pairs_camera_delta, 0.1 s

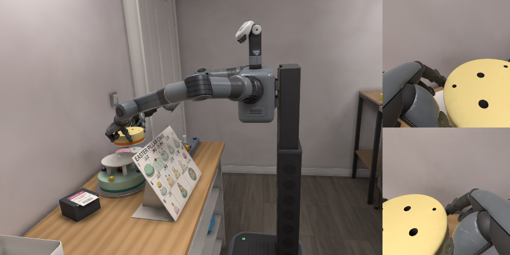R -296 14 1537, -14 93 -35, -91 2 41, 60, tips 17 -7 124, 28 97 126, 6 43 69, -13 41 61. L -339 59 1399, 19 72 67, 97 -6 -22, 54, tips 16 1 125, 28 -95 126, 6 -45 64, -14 -43 57. Base. Camera 671, -8 -95 -29

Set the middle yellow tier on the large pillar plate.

R: position x=-18 y=+11 z=-39 rotation rx=+0.2 ry=+2.7 rz=+1.3 grip=-15 thumb thumb_x=+4 thumb_y=+5 thumb_z=+1 index index_x=-1 index_y=-5 index_z=+1 middle middle_x=+0 middle_y=+0 middle_z=+0 ring ring_x=+0 ring_y=+0 ring_z=+0 | L: position x=-26 y=+10 z=-29 rotation rx=+0.3 ry=+3.3 rz=+1.0 grip=-15 thumb thumb_x=+4 thumb_y=-10 thumb_z=+2 index index_x=-1 index_y=+10 index_z=+1 middle middle_x=+0 middle_y=+0 middle_z=+0 ring ring_x=+0 ring_y=+0 ring_z=+0 | base forward=+0 left=+0 turn_left=+0.0
